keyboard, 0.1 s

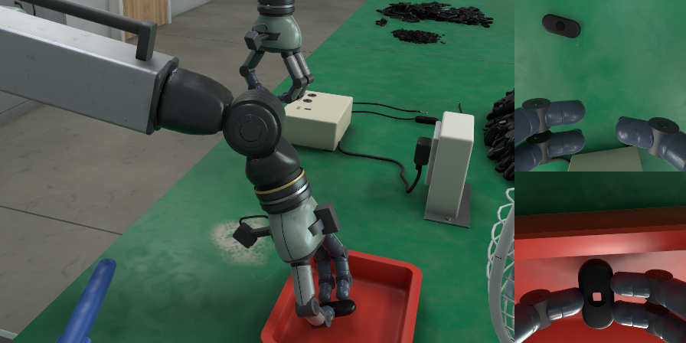R 107 449 550, 41 90 -14, 33 0 94, 18, tips 0 -20 130, 12 15 131, -12 15 131. L 42 335 957, 3 100 -3, -83 4 56, 20, tips 0 19 129, 12 -18 131, -12 -18 131. Camera 475, 2 44 90, 100 -4 0

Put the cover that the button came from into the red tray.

R> x15
